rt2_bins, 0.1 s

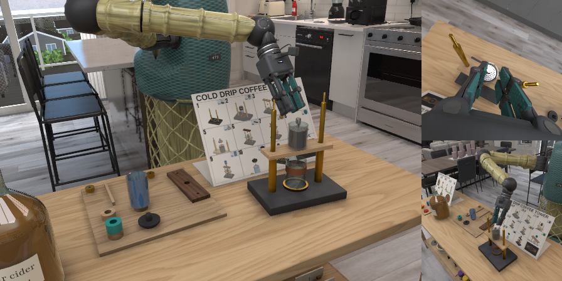R 830 -190 270, 59 -3 -81, -5 -100 0, 27. Camera 1494 -893 571, -77 51 -38, 56 82 -5

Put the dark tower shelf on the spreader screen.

0 109 121 129 128 135 127 187
